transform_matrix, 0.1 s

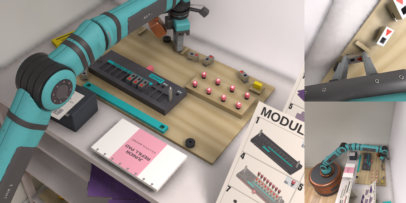R 1018 -112 855, 0 0 -100, -70 -71 0, 34. Camera -62 -721 1820, 59 39 -71, 55 -84 -1
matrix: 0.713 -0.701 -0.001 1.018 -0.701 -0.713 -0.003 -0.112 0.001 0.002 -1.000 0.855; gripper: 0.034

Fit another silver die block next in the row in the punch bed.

matrix: 0.713 -0.701 -0.001 1.019 -0.701 -0.713 -0.003 -0.112 0.002 0.002 -1.000 0.858; gripper: 0.026
